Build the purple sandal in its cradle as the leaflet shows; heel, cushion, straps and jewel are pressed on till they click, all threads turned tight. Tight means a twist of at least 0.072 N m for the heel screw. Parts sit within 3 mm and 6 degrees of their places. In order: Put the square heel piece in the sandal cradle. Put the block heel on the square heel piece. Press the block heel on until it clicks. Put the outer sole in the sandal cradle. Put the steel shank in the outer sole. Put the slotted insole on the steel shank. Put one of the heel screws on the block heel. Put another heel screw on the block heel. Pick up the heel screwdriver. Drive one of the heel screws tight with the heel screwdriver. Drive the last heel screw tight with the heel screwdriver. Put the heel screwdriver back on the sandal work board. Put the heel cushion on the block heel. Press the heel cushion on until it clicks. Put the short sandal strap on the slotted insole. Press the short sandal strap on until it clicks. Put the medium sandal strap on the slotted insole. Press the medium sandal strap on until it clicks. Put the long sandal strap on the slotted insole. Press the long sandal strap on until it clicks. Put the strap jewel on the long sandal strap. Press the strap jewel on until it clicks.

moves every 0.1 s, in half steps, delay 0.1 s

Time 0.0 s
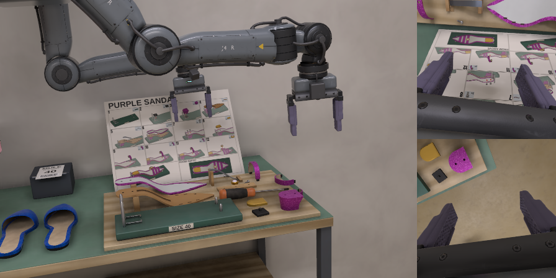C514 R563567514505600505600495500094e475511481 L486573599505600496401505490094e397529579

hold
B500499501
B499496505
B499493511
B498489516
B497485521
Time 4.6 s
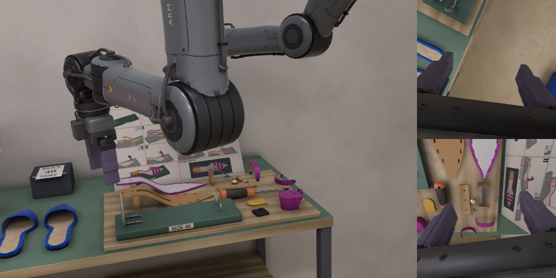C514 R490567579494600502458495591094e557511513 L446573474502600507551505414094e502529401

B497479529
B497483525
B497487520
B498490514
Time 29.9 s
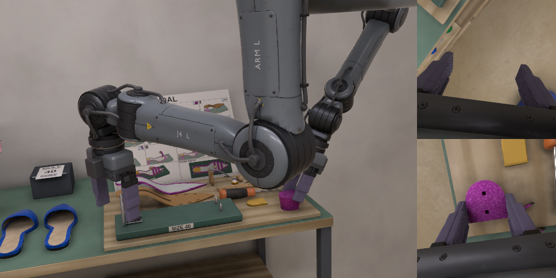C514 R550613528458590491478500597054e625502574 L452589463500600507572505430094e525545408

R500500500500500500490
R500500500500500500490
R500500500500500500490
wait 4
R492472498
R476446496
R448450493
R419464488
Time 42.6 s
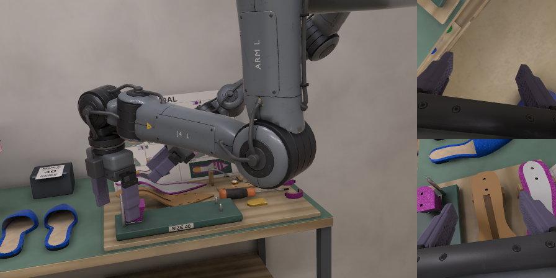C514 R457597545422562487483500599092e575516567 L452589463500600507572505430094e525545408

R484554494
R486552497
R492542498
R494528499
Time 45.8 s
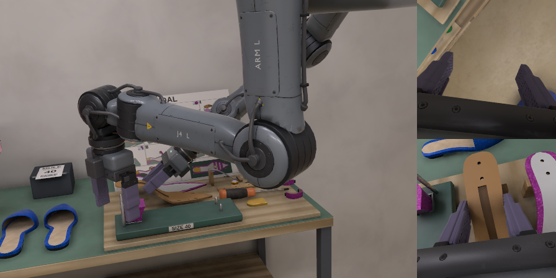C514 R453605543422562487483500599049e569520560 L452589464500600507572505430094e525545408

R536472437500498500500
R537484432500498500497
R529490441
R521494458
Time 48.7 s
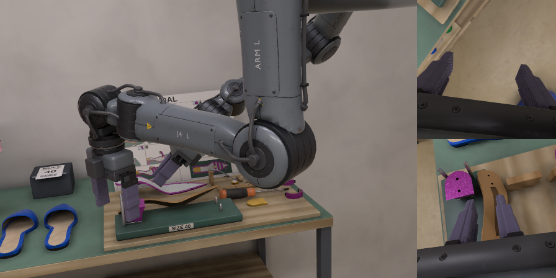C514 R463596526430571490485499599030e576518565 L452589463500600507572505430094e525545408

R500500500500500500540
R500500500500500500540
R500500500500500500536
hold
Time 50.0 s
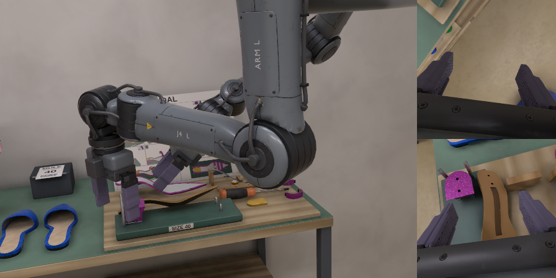C514 R463596526430571490485499599092e576518565 L452589463500600507572505430094e525545408

R494504513479500492500
R489504524466498488500
R485506529457498485500
R486504530454498484500
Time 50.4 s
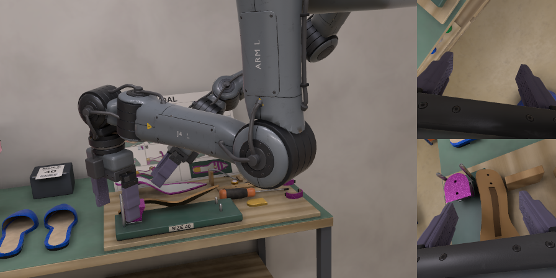C514 R462597529435572475485519597092e574517566 L452589463500600507572505430094e525545408

R487502527457498485500
R491504520468500487500
R493500511480500491500
R498500504491500496500
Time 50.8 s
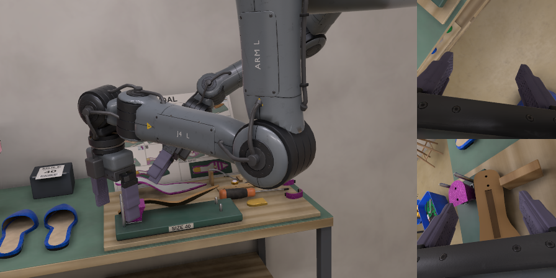C514 R459598535442568455488547587092e566514565 L452589464500600507572505430094e525545408

hold
hold
R500500500
R499504498500500500478
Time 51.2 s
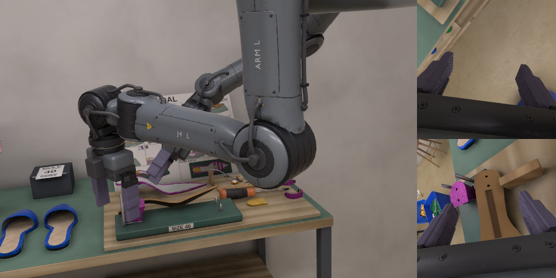C514 R459598535443568453488550586092e565514564 L452589463500600507572505430094e525545408

R497518492
R495536482500498500500
R494546475
R494546475
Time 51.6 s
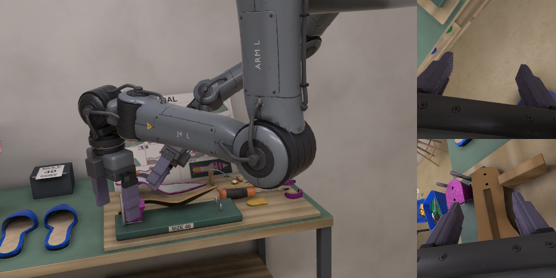C514 R458603532443568453488550586070e562515561 L452589463500600507572505430094e525545408

R497536481499500498500
R500524488
R500512496500500500500
hold
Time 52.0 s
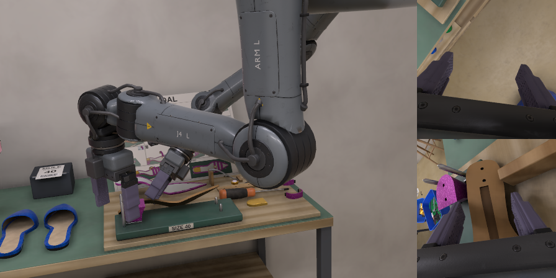C514 R458610529444568452488550585070e558518555 L452589463500600507572505430094e525545408

hold
hold
R500500500500500500497
hold
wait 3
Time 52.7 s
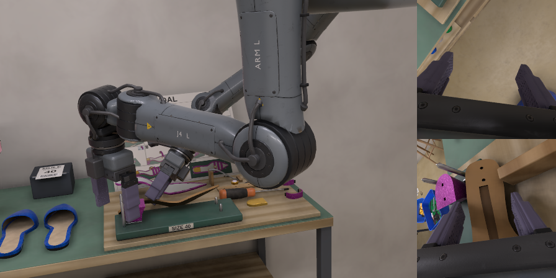C514 R458610529444567452488550585068e558518555 L452589463500600507572505430094e525545408

R500500500500500500497
hold
R500500500500500500497
hold
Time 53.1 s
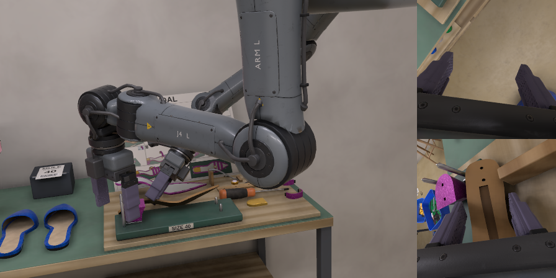C514 R458610529444567452488550585061e558518555 L452589463500600507572505430094e525545408

R500500500500500500497
hold
R500500500500500500497
hold
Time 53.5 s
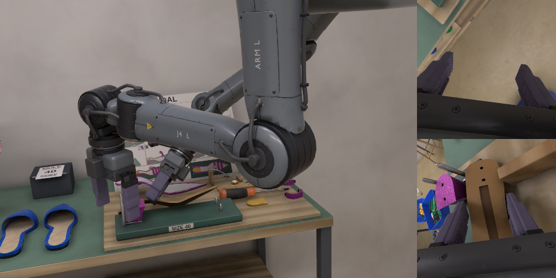C514 R458610529444567452488550586055e558518555 L452589463500600507572505430094e525545408

R500500500500500500497
hold
hold
R500500500500500500497
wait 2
R500500500500500500497
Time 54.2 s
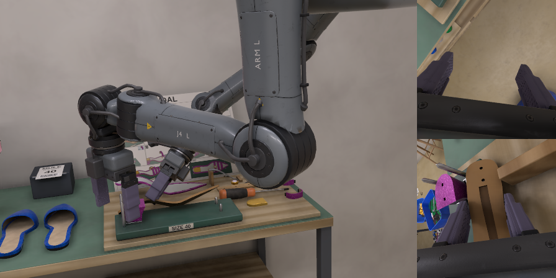C514 R458610529444567452488550586051e558518555 L452589463500600507572505430094e525545408

hold
R500484500
R500458500500500500497
R502440499506500506500
R506436498516502514500
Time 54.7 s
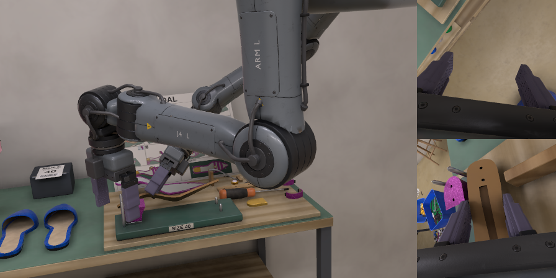C514 R457604529443568453488550586048e560517558 L452589463500600507572505430094e525545408

R515448493527504523500
R520466490539504535497
R523484488542504537500
R520500490539504535500
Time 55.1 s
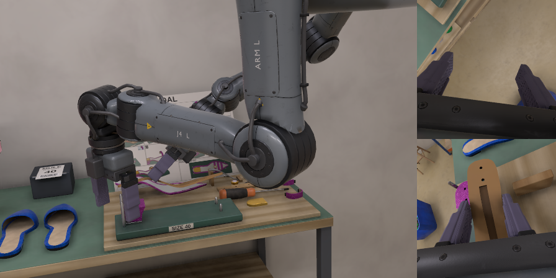C514 R461594527429564470482524595047e575518565 L452589464500600507572505430094e525545408

R515510493530504528500
R511516495521504518497
R506512498511502510500
R502506499505500504500
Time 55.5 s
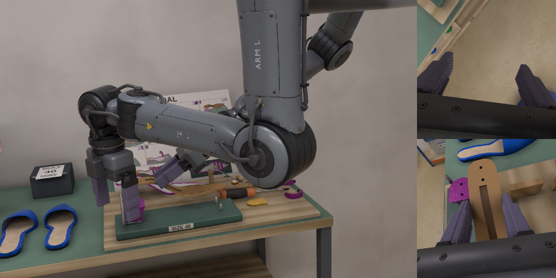C514 R464597526418555485482501598045e583522562 L452589463500600507572505430094e525545408

hold
hold
R499502479
R498502459499500498500
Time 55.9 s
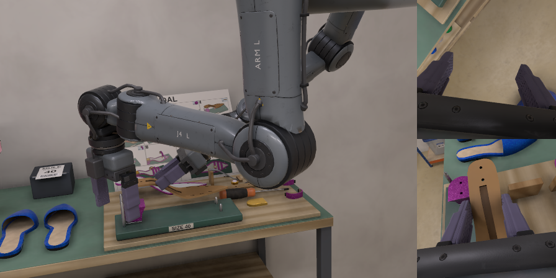C514 R464597525417554486482499598045e584523562 L452589463500600507572505430094e525545408

R500502448
R501506452499502498497
R501512464
R499516479499500498500
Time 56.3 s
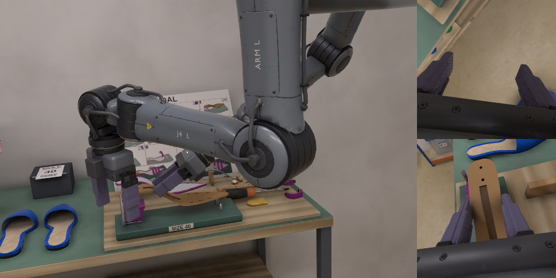C514 R464598515418555486483500599045e582526558 L452589463500600507572505430094e525545408

R500510493
hold
hold
R500500500
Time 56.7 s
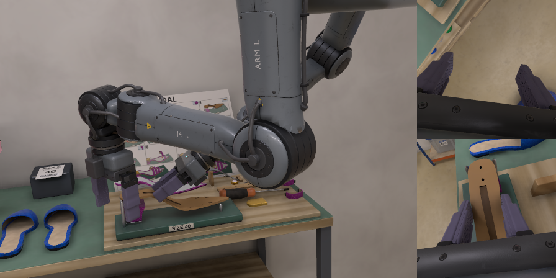C514 R464600513418555485483501599043e581527556 L452589463500600507572505430094e525545408

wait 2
R500508500
R500518500
R500522500
R500520500
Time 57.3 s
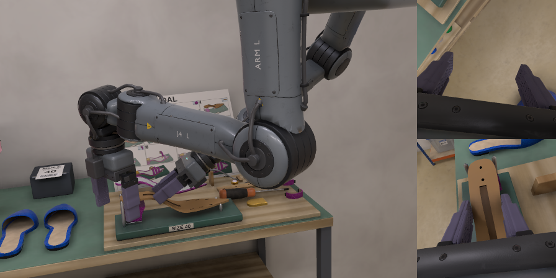C514 R464602513418555485483501599043e581528555 L452589463500600507572505430094e525545408

R500512500
hold
hold
hold
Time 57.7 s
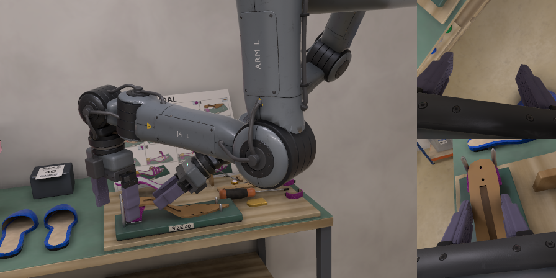C514 R464605513418555485483501599043e580529554 L452589463500600507572505430094e525545408

R500500500500500500523
hold
hold
hold
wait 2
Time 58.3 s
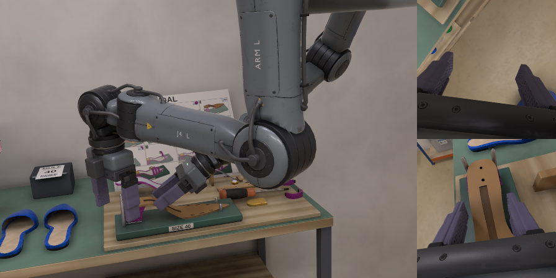C514 R464605513418555485483501599066e580529553 L452589463500600507572505430094e525545408

hold
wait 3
R504474502
R508448502
R511442502
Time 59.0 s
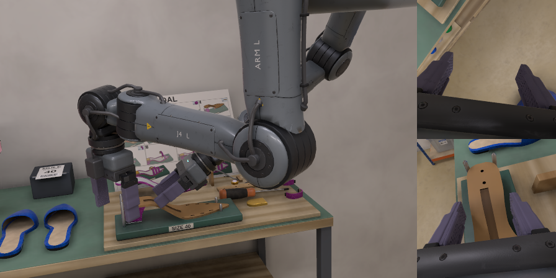C514 R465601513418555485483501599066e581528555 L452589463500600507572505430094e525545408

R511450502
R507470500
hold
hold
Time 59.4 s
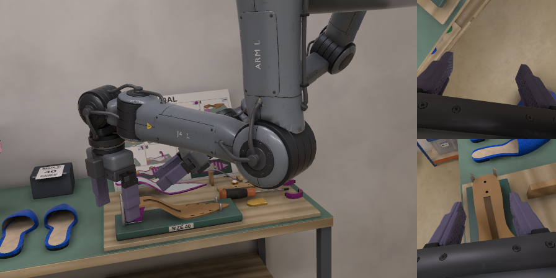C514 R467592514418555485483501599066e585525560 L452589464500600507572505430094e525545408

hold
R514504526501500497497
R533506555501498494500
R545508575502498492500
R550508582502498489500
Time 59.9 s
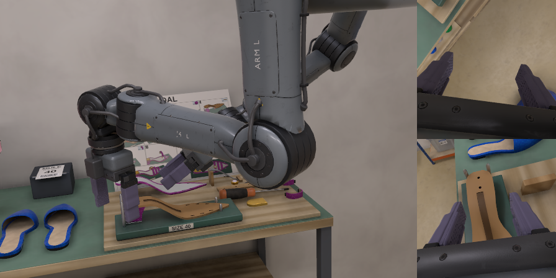C514 R470593519419557485482501598066e588522563 L452589463500600507572505430094e525545408

R552508586502498489497
R550508587502498492500
R552510586504498491497
R552510586502498489500
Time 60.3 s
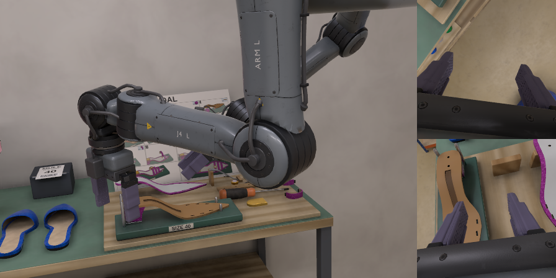C514 R481595538424563485481500598060e597514572 L452589463500600507572505430094e525545408

R552508586502498489500
R552508586502498489500
R552510586501498490500
R550510587502498492500
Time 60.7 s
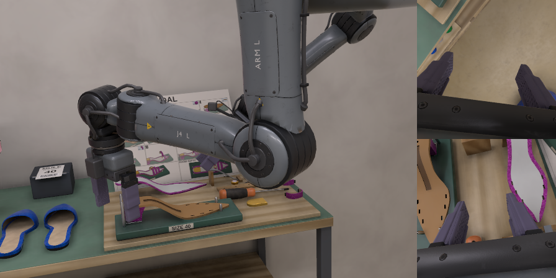C514 R493597557430570485480500598057e604506578 L452589463500600507572505430094e525545408

R552508586504498491500
R550508582502498489500
R541506569502498492500
R529504550501498494500
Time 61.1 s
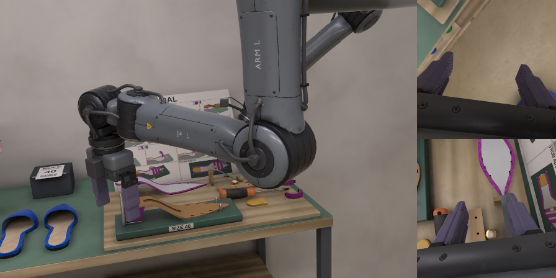C514 R505599576435575485478500598057e609499581 L452589463500600507572505430094e525545408

R516504525
hold
hold
R500500500
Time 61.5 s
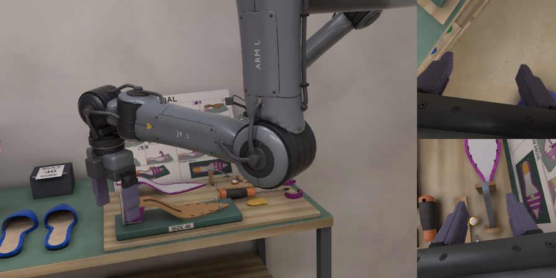C514 R509600583437576485477500597057e610498581 L452589463500600507572505430094e525545408

R499502498500500500469
R491516496
R482532495
R477538493
R480538494
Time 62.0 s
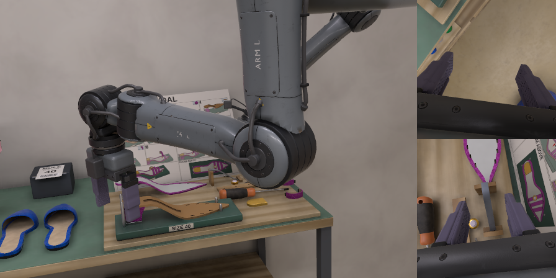C514 R507603583437576485477500597046e607500581 L452589463500600507572505430094e525545408

R485534495
R492526498
R497514499502500499500
hold
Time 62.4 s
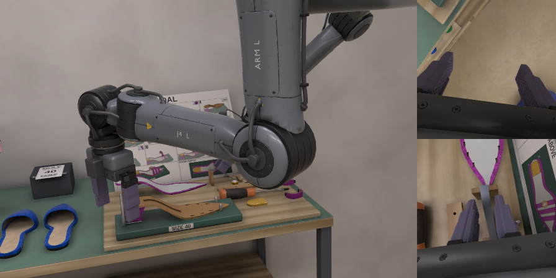C514 R504610582437576485477500597026e601505578 L452589463500600507572505430094e525545408

hold
hold
R500498500500500500497
hold
hold
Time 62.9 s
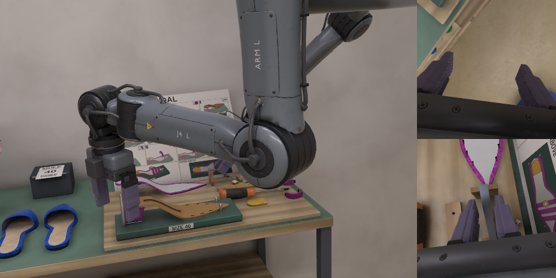C514 R504611582437577485477500597026e601505578 L452589463500600507572505430094e525545408

hold
hold
R500500500500500500497
hold
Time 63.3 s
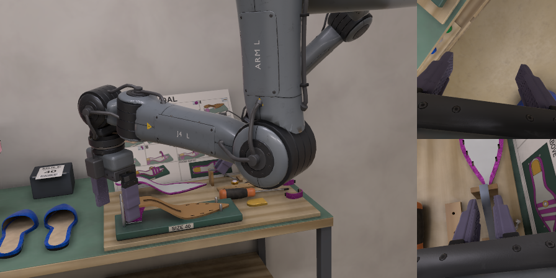C514 R504611582437577485477500597020e601505578 L452589463500600507572505430094e525545408

R500500500500500500497
hold
R500500500500500500497
hold
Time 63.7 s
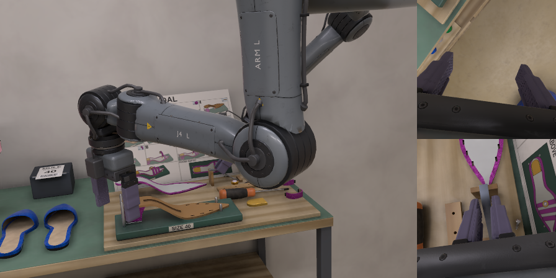C514 R504611582437577485477500597014e601505578 L452589463500600507572505430094e525545408

R500500500500500500497
hold
R500500500500500500497
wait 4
R495476492
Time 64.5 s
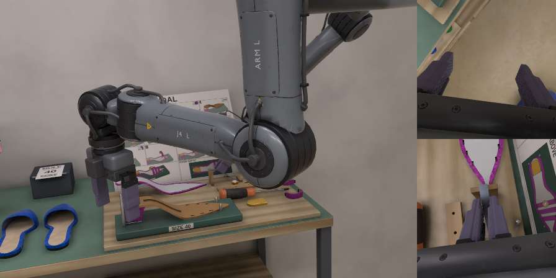C514 R504611582437577485477500597012e601505578 L452589463500600507572505430094e525545408

R486454478
R469462455
R455482429
R446488416
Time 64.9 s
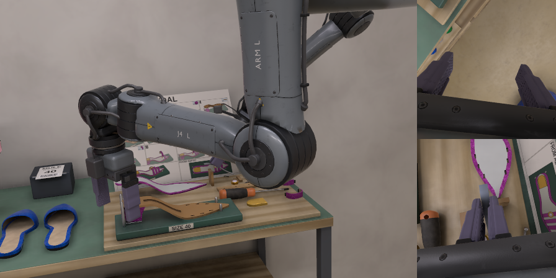C514 R499604574438577486477500597012e602503579 L452589464500600507572505430094e525545408

R448490417
R449490419
R450490418
R450490418
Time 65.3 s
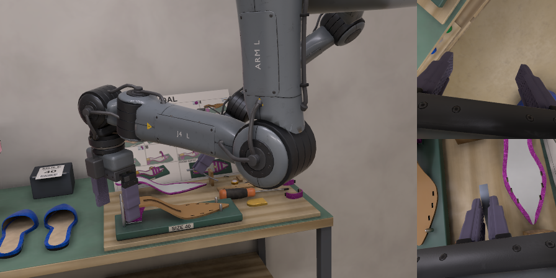C514 R487601556437577486477500597012e595508577 L452589463500600507572505430094e525545408

R449490419
R449488419
R450490418
R450490418
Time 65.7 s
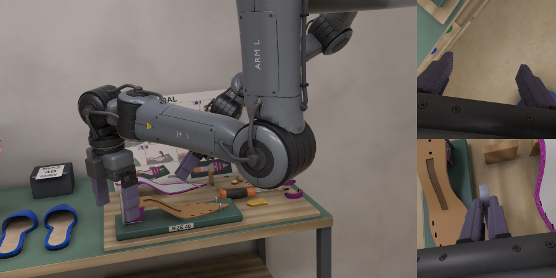C514 R476599537437577486477500597012e586513572 L452589463500600507572505430094e525545408

R452490421
R459492436
R470494453
R485496476
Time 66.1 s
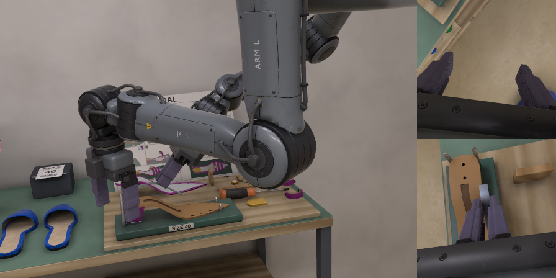C514 R466597522437577486477500597012e575517565 L452589463500600507572505430094e525545408

hold
hold
R499508479498502501500
R499518461
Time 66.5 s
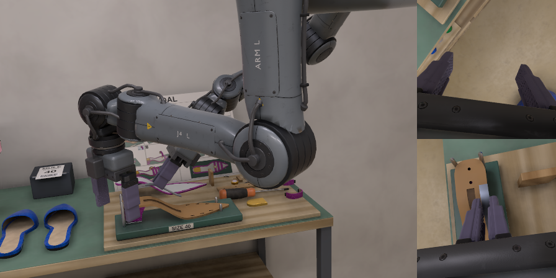C514 R464597520437577486477500597012e573518564 L452589464500600507572505430094e525545408

R500524462
R498522482501502502500
R500514496
R502506499
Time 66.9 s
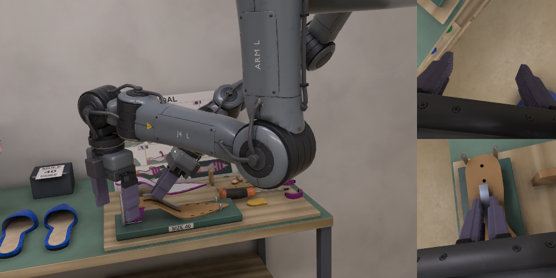C514 R464602513437576486479500598012e571521559 L452589463500600507572505430094e525545408

hold
hold
R500502500499500503500
R498504501500500504500
R500508500
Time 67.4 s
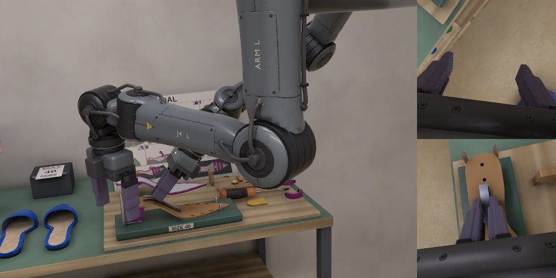C514 R464602513436575486479500598012e571522559 L452589463500600507572505430094e525545408

R500506500
R500504500
hold
hold
